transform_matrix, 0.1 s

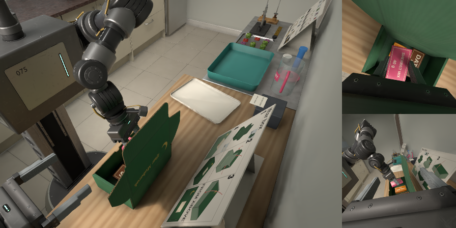R 535 -231 314, 12 99 -8, 99 -12 1, 110. L 505 11 120, 35 9 -93, 22 -97 -1, 51. Base. Camera 843 -318 724, -37 60 -71, 85 52 0
right matrix: 0.000 0.993 0.118 0.535 0.077 -0.118 0.990 -0.231 0.997 0.009 -0.076 0.314; gripper: 0.110
left matrix: 0.910 0.222 0.350 0.505 0.205 -0.975 0.085 0.011 0.360 -0.006 -0.933 0.120; gripper: 0.051
base: 0.000 0.000 0.000

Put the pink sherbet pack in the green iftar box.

right matrix: 0.001 0.993 0.118 0.535 0.077 -0.117 0.990 -0.231 0.997 0.008 -0.077 0.314
left matrix: 0.930 0.058 0.364 0.513 0.055 -0.998 0.020 -0.041 0.365 0.001 -0.931 0.120; gripper: 0.041
